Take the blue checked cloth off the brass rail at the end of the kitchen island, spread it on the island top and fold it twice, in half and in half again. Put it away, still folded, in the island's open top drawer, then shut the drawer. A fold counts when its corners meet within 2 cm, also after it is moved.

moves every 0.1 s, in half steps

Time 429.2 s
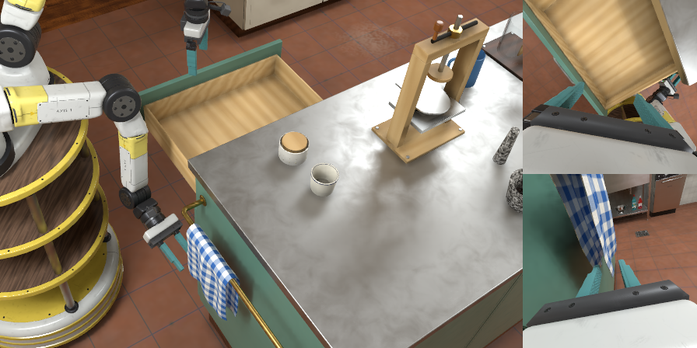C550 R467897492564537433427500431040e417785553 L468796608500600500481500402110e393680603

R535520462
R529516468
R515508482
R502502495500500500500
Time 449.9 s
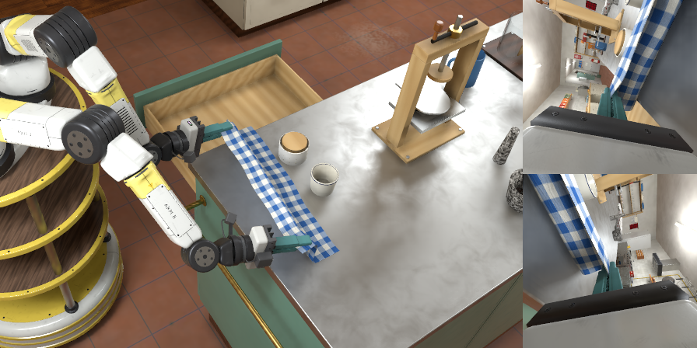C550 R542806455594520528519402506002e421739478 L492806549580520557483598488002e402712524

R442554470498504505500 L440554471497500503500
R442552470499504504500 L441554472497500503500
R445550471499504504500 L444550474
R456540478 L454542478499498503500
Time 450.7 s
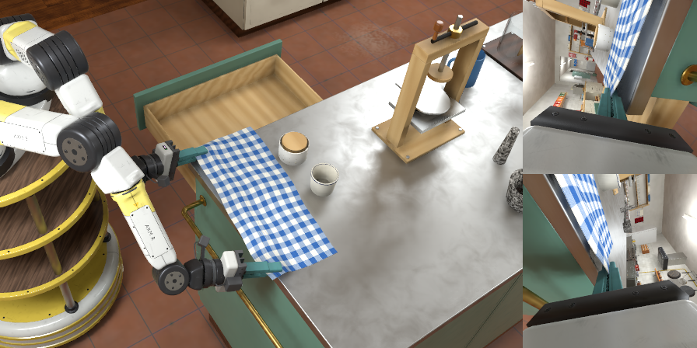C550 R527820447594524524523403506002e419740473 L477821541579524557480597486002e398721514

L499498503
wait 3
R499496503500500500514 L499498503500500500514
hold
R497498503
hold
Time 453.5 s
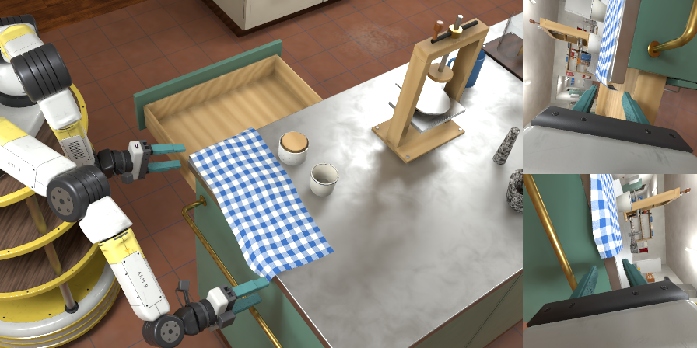C550 R517827436581524553520403513055e413762456 L460827541589524539478597490055e390724508

hold
hold
L498500501
hold
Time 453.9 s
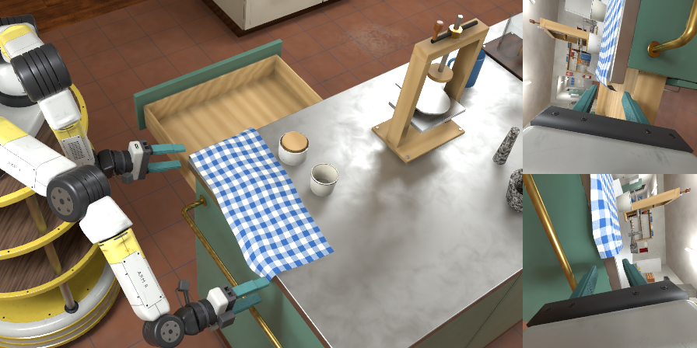C550 R517827436581524553520403513055e413762456 L460827541589524539478597490055e390724508

hold
hold
R484500527500496500500 L497500503480494492469
R469504554500492500500 L497504503458486483500
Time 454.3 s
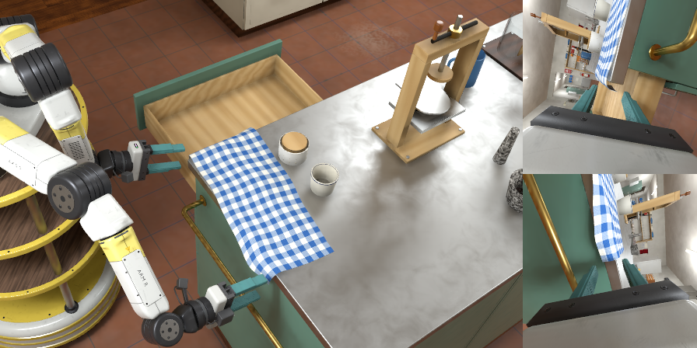C550 R515828440580524555520403513055e414761457 L460827541589525539482596480055e390724508

R458506573500488500500 L497508503437480474500
R455508576500488500500 L496510501420474467500
R470506570500490500500 L496512499410470464500
R488504560500492500500 L496512501408470463500
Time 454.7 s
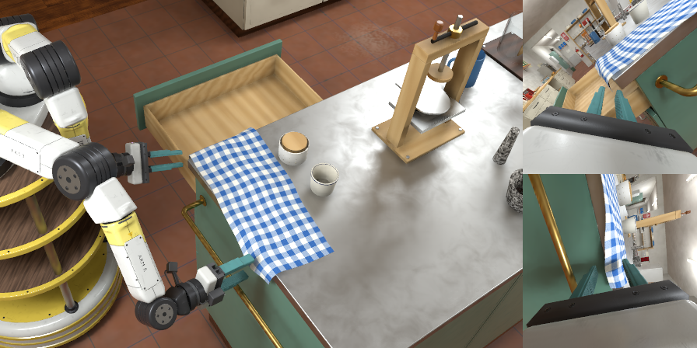C550 R508830455576524560519403515055e417752463 L459830541587527541513568428024e394724510

R509502543 L496512501410470462500
R522496532 L496512501415472465500
R521484522 L501508504432478471500
R512470515 L508504510453486481500
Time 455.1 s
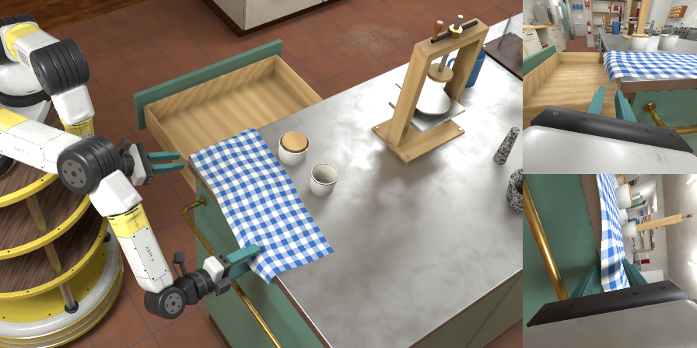C550 R512828461575524561519403515055e419751467 L460832541586530541539514409024e399724513

R505464507 L519502517475496490500
R501464504498500501463 L530500523492502496500
R499476503 L536498528503504501500
R501492502 L546498534511506502500
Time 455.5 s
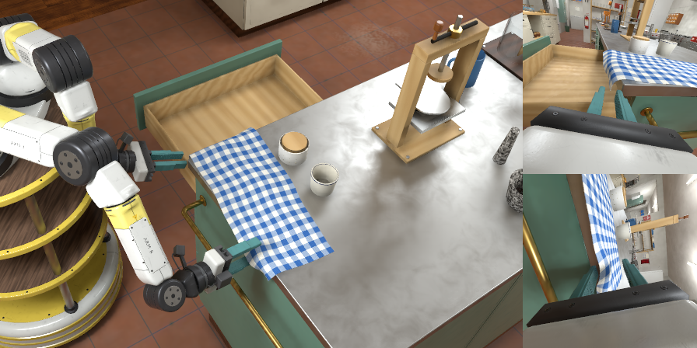C550 R512822461575524561519403515049e418746468 L461832542588532535534508406024e401723515

R512502487 L547492536535510509500
R525506474 L547488536559516517500
R494498513 L500504500482490496500
hold
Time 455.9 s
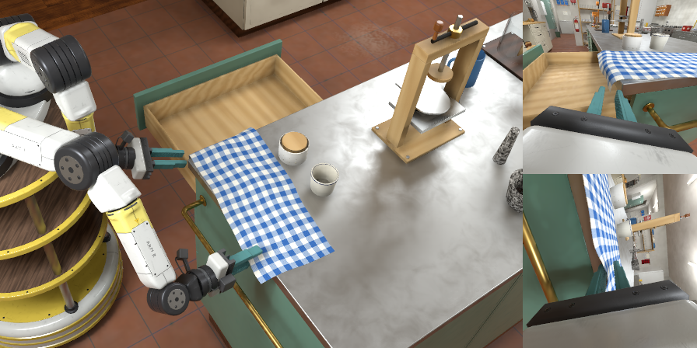C550 R514823461575525562519403515018e418748467 L461833542589533531530510405024e400723514

L501506504483486493500
L502498506
R494496500
L499498504
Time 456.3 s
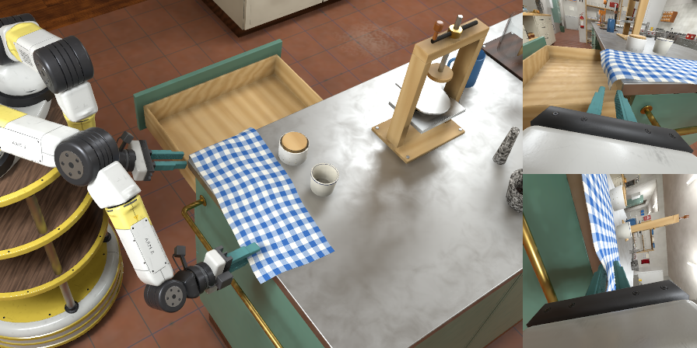C550 R513822461575525561519403515018e418746468 L461833542589532533532508406024e401723515

R499498504 L497498503
R499498503
L499498503
hold
L499498503
hold
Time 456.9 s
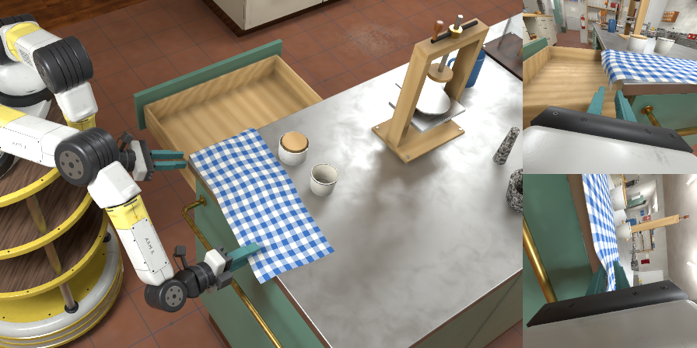C550 R513822461575525561519403515018e418746468 L461833542589532534533509406024e400723514

R500498500
R507500485 L493500505497500497500
R515502471 L490502508494498496500
R517504464 L496502508
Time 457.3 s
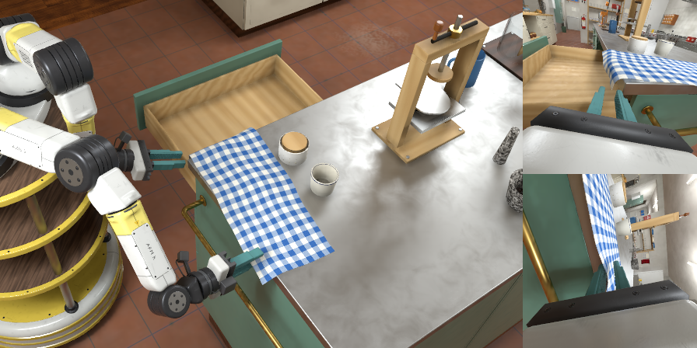C550 R515823456575525561519403515018e418749466 L460833543589531534534506406024e400724514

R519504463 L505500509
R519504463 L512498509
R516504462 L513498508
R509506465 L513498508
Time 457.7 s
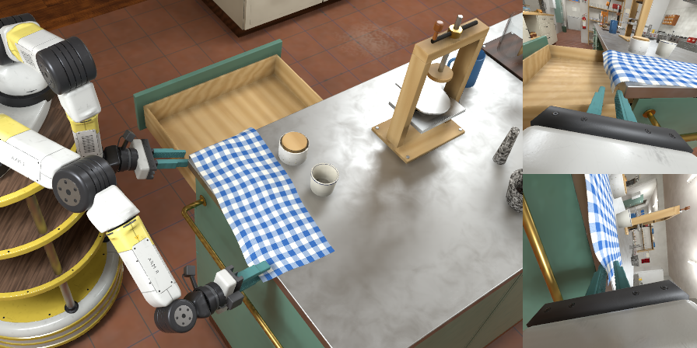C550 R519824448575525562519403516018e416759460 L463833544589531534534506406024e402724515

R503506473 L514498510
R501502485 L513498512
L511500513
L506500511
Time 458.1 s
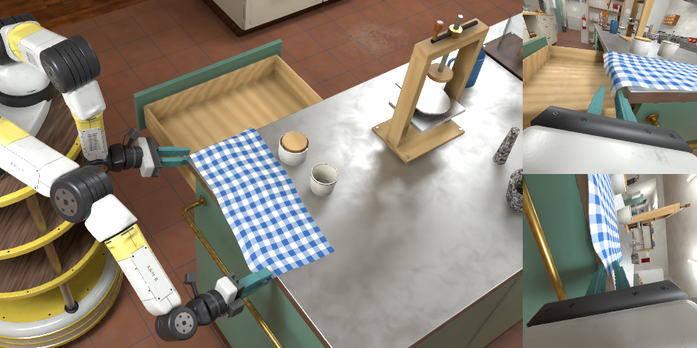C550 R520825444575525561519403515018e414765457 L466833546589531534534506406024e404724516

hold
hold
hold
L499494503517506505500
L500490506536514510500
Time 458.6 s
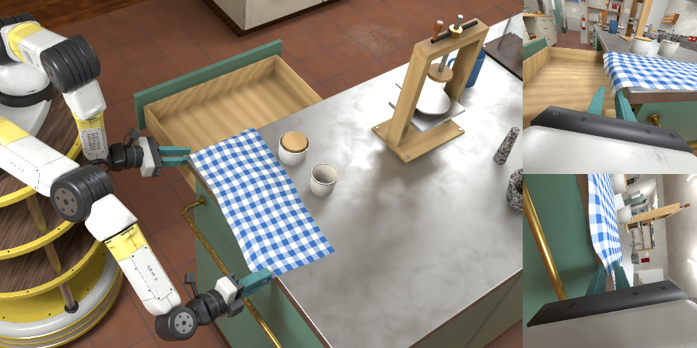C550 R520825445575525561519403515018e414764457 L466833547589531534532511406024e403724516

L501488508555522516500
L502486510569528520500
L503484508574530522500
L504484505575530524500
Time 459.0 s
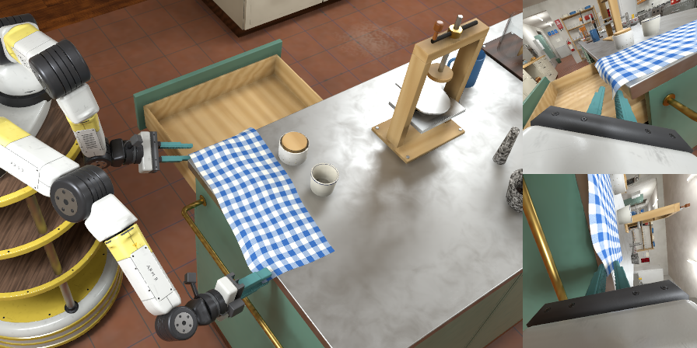C550 R520825445575525561519403515018e414764457 L467830548591528530509558419024e398725512

L503484501573528527500
L503484497572528529500
L502484495572528527500
L502484495567526527500
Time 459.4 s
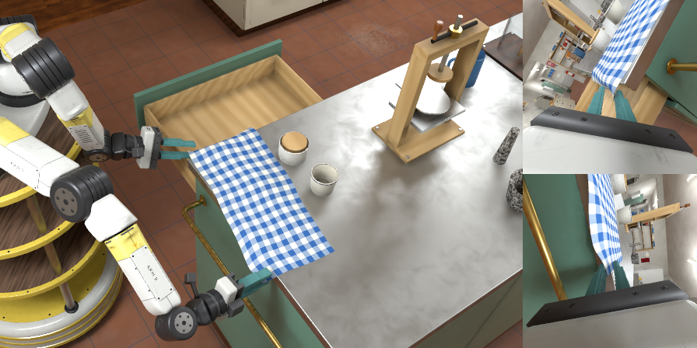C550 R520825445575525561519403515018e414764457 L468827547591531526480590462024e390722509

L501488497550520520500
R497496503500500500482 L502492499533514514476
L500496500517506507500
hold
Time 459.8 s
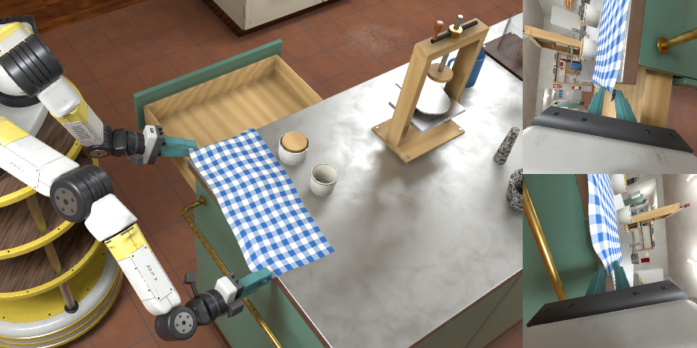C550 R520825445575524561519403515010e414764457 L468825546590534525467594491024e386719508

hold
L499498503
hold
hold
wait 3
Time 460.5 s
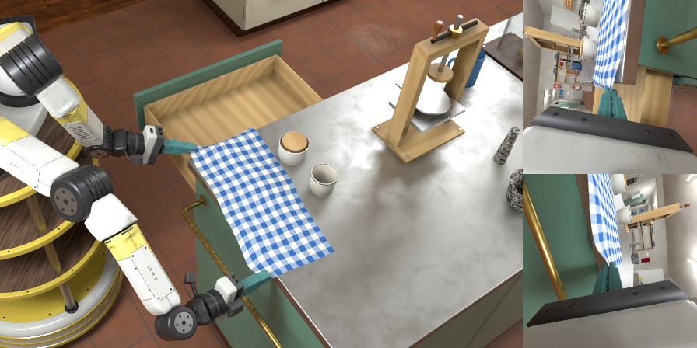C550 R520825445575524561519403515002e414764457 L468825546590534526467594491002e386719508

hold
R501470504499500498500 L501472504501500497500
R504440505501500497500 L504440505502502493500
R506412506503500497500 L505414507503502490500e479438531
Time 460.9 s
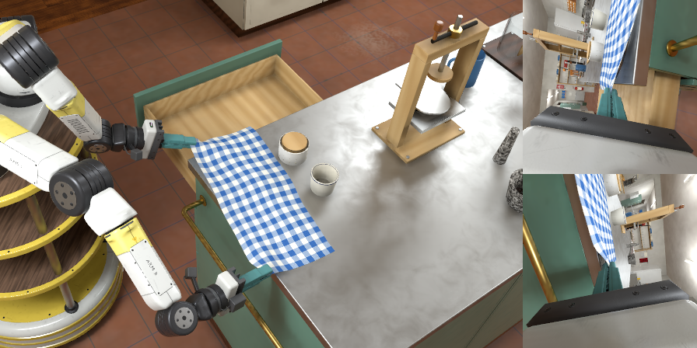C550 R521817445575523561518403514002e415760458 L469817547592531525470595493002e383715509

R508396505503502497500 L508396510502500489500
R511386507502502495500 L510388509502500489500
R511384507 L510386509503502486500
R509386507503504497500 L515386512503504486500
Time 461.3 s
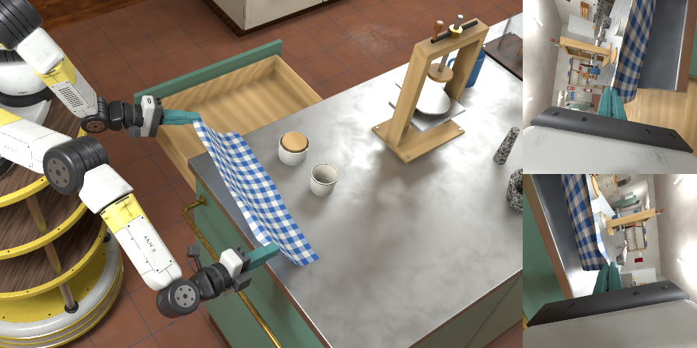C550 R523793446577520561515402513002e414745461 L471793548594523525478597495002e376698520

R506388506503508497500 L526388514502506489500
R501398504503514497500 L549400523501512491500
R492412501501518497500 L563414526502520493500
R464434494499522498500 L542432523501524497500
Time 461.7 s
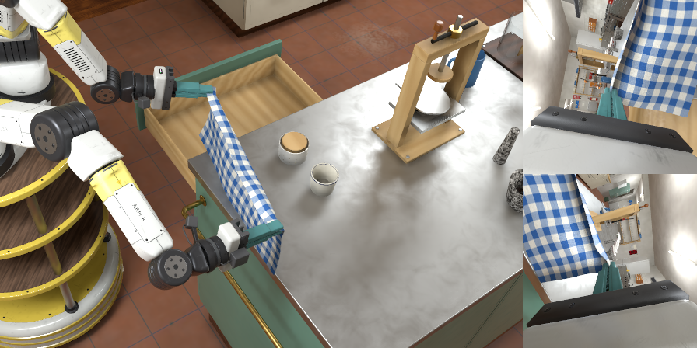C550 R523773446584517552515402509002e410726467 L482772553597518515482598498002e374684537

R431452485500520500500 L507452512500520500500
R409474478500512500500 L457476494501502504500
R406500475e471462498 L425500480504486505500
R425528480 L429526479504480505500
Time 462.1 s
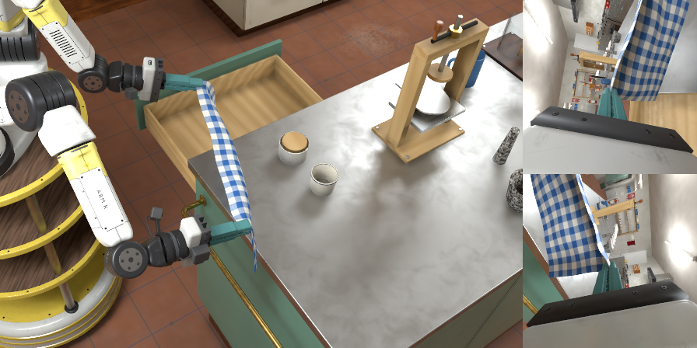C550 R504769441588517544515401508002e401709470 L472769551597521515479598500002e366677546

R456546490 L455546489503482501500
R494558500 L492556501501492497500
R520558508 L520558510501504496500
R542552517 L543552518498518494500
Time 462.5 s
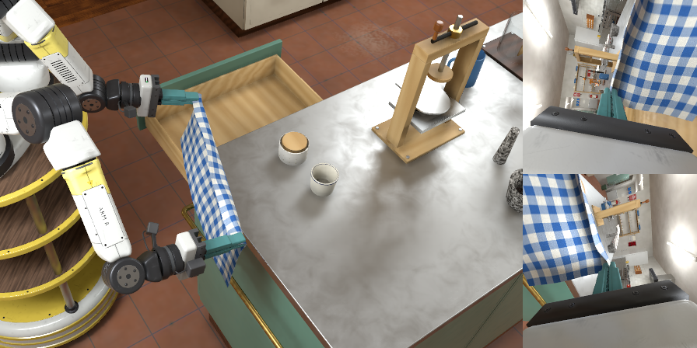C550 R504782441587517546515402508002e404714467 L473781551597518518481598500002e369687530

R554544519 L554546521496524495500
R563536522 L559540521496518499500
R565530521 L563532520498510501500
R567526520 L567526520
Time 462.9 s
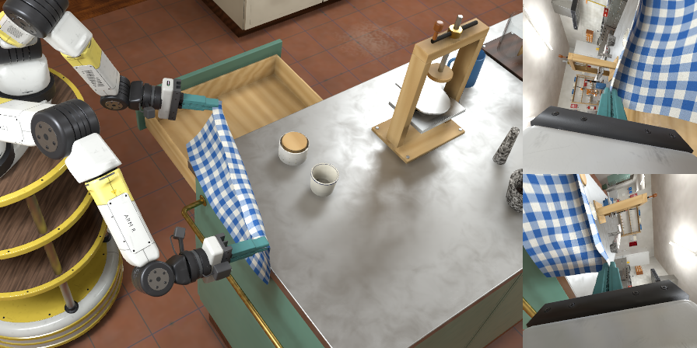C550 R519790445587517546515402508002e411725467 L487789555598518507482598500002e388696529

R567526520 L568526522
R568528522 L568528522
R568528522 L566528523
R567526520 L566528523
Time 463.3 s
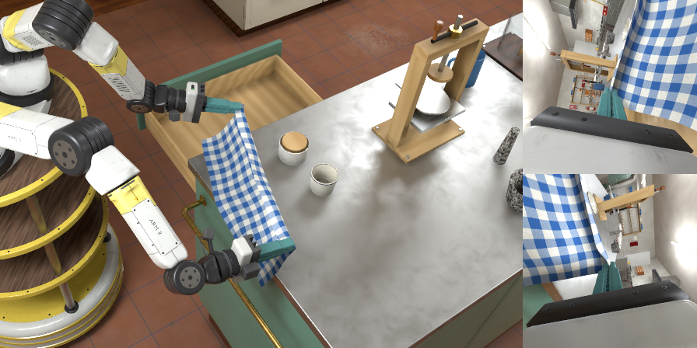C550 R534796449587518546516402508002e416738468 L502796559598518507482598500002e401705530

R563524520 L565526521
R551520518 L553522517
R536514512 L537514514
R518506508 L518506508
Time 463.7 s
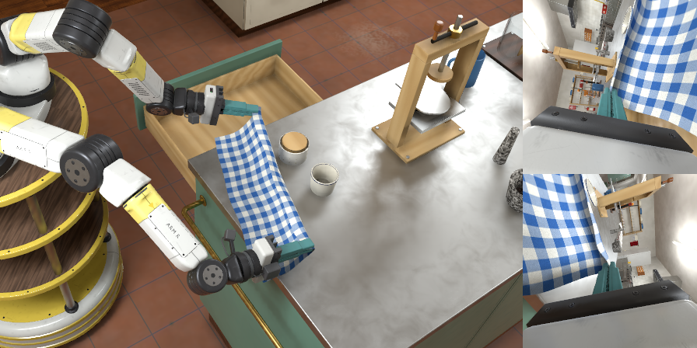C550 R545801452587518546516402508002e419752468 L513800562598518507482598500002e409712531

hold
hold
hold
hold
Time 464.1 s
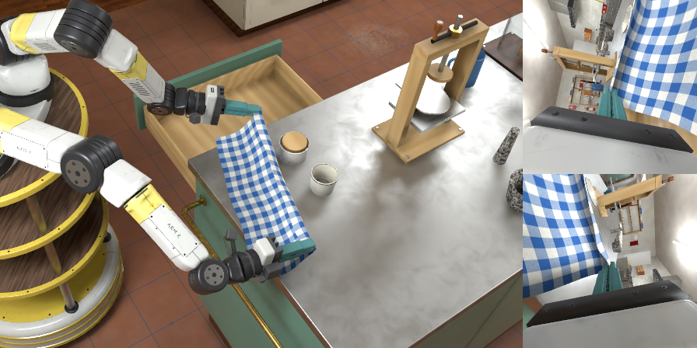C550 R545801452587517545515402508002e420753468 L513800562598518507482598500002e410712532

L499498503499500498500
hold
R496496499
hold
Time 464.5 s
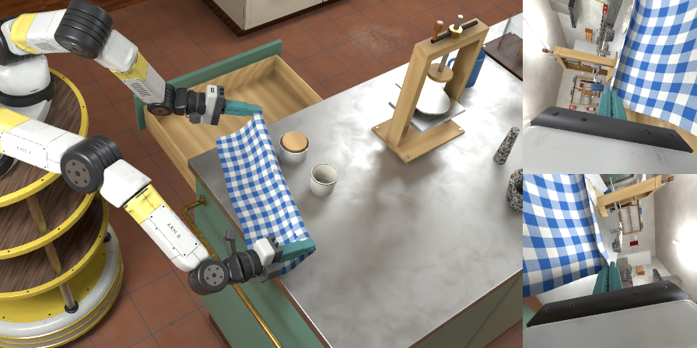C550 R545801452587517545515402508002e420753468 L513800563598517507483598500002e410712532

hold
hold
hold
hold
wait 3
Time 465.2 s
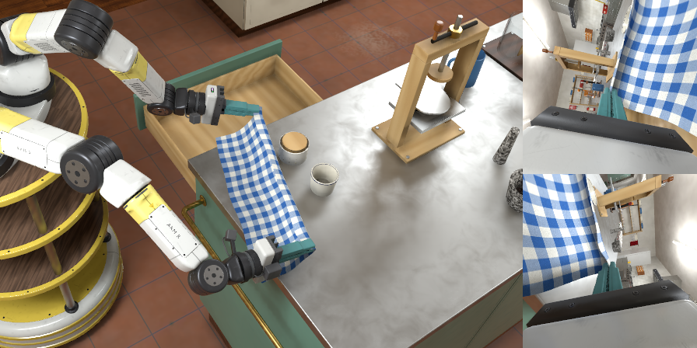C550 R545801452587517545515402508002e419753468 L513800562598517507483598500002e410712532

R509498507 L506500504
R520498510 L513500506
R522500509 L513498506
R515498505 L510498505
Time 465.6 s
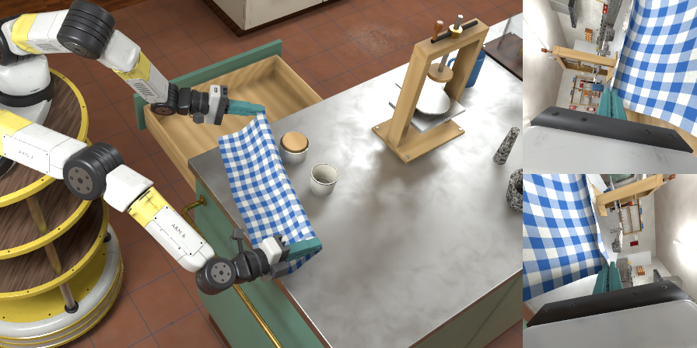C550 R549801453587518546516402508002e420758468 L516800563598517507483598500002e411713532

R506496504
hold
R497498503
hold
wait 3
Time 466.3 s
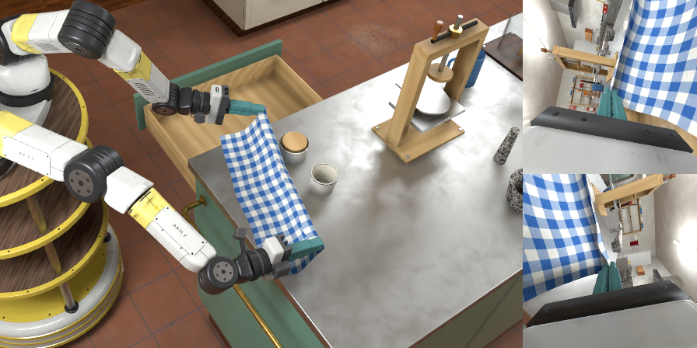C550 R550801453587517545515402508002e420760468 L516800563598517507483598500002e411713533

R495496504
hold
hold
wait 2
R492500503 L494500502
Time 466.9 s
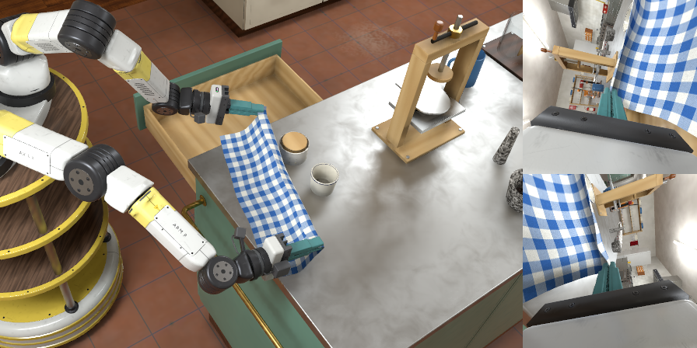C550 R550801453587517545515402508002e420759468 L516800563598517507483598500002e411713533

R476508498 L478508497
R457516494501500497500 L459518493499500498500
R446520492501498497500 L447522489501498496500
R442524491501498497500 L444526486501498496500
